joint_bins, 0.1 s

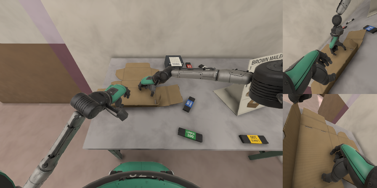R joints 85 28 -109 77 92 -27 -8, 555 -29 796, 0 0 -100, 57 82 0, 49, tips 15 3 123, 15 90 124, 6 44 75, -10 40 66, -22 39 60. L joints 1 25 -23 138 12 -71 14, 411 82 903, 23 -10 -97, -88 40 -25, 34, tips 15 -22 124, 21 -71 125, 4 -71 125, -13 -72 122, -28 -74 109. Torso joints 270. Base. Head 0 46. Camera 119 0 1318, 63 0 -78, 0 -100 0

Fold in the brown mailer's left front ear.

128 128 128 128 128 128 128 91 128 128 128 128 128 128 128 128 128 128 128 128 128 128 128 130 130 130 127 136 127 125 89 128 128 128 128 128 128 128 128 128 128 128 128 128 128 128 128 128 128 128 128 128
